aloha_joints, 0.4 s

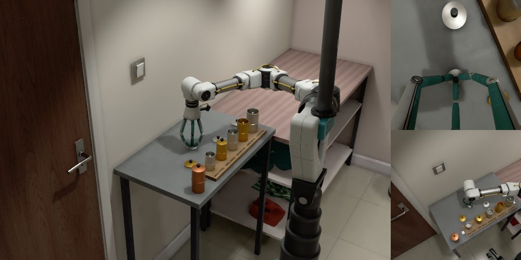R joints 83 37 -84 103 82 -92 -51, 599 -125 25, 0 0 -100, -46 89 0, 11, tips 0 -12 199, 10 6 198, -11 6 198. Torso joints 325. Base. Camera -365 1523 1223, 43 -75 -51, -87 -50 0
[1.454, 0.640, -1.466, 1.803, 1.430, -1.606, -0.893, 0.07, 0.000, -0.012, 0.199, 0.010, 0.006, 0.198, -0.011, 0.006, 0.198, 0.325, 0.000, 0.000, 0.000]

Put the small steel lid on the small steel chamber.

[1.454, 0.640, -1.466, 1.803, 1.430, -1.606, -0.892, 0.08, 0.000, 0.011, 0.189, -0.019, -0.011, 0.184, 0.018, -0.011, 0.183, 0.325, 0.000, 0.000, 0.000]
